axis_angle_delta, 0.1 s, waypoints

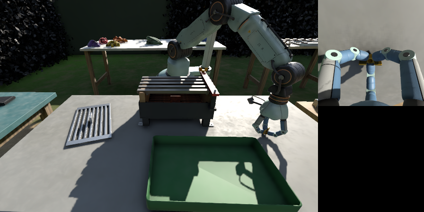R 513 254 10, -1 1 -100, -3 100 1, 11, tips 0 -13 132, 10 5 132, -14 7 132. Base. Camera 996 -228 451, -86 8 -50, 10 99 -2

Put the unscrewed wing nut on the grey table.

position: 0.0 0.0 -0.1; rotation: 0.77 -0.63 -0.03 0.8; gripper: 0.0; thumb: 0.0 0.5 -0.3; index: -0.6 -0.3 -0.4; middle: 0.7 -0.5 -0.5
base: 0.0 0.0 0.0
